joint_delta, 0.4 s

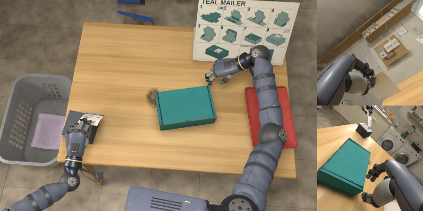R joints 65 40 -42 47 102 -93 -83, 620 -322 884, 2 17 -99, 10 98 17, 35, tips 15 22 124, 23 72 125, 6 71 125, -10 40 66, -21 39 59. L joints 28 73 -67 130 -66 -50 122, 500 211 929, 85 -26 -47, -45 13 -89, 0, tips 14 -42 123, 23 -53 125, 6 -53 125, -11 -43 56, -22 -42 51. Torso joints 627. Base. Camera 26 3 2124, 39 -5 -92, -15 -99 -1

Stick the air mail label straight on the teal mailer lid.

R500500500498500499499501t500500500i500500500r500500500l500500500 L549198455470622346176500t501490496i499506497m500506497r500500500l500500500 B500500500
